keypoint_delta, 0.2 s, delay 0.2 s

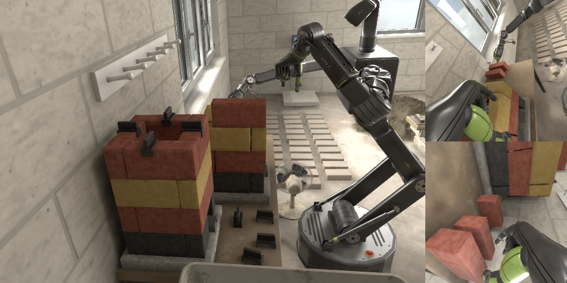R 29 651 1692, -71 70 10, -16 -2 -99, 35, tips 15 12 125, 15 81 126, 6 44 73, -10 40 65, -21 39 59. L 265 354 1151, -1 100 0, 44 0 -90, 44, tips 15 -7 125, 15 -87 126, 6 -43 74, -10 -40 66, -21 -39 60. Base. Camera 813, -3 44 90, 100 7 0

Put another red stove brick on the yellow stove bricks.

R502527499500499507498499494t500495500i500505500m500500501r500500501l500500501 L500500500498500504502500496t500501500i500500500m500500500l500500500 B500500500
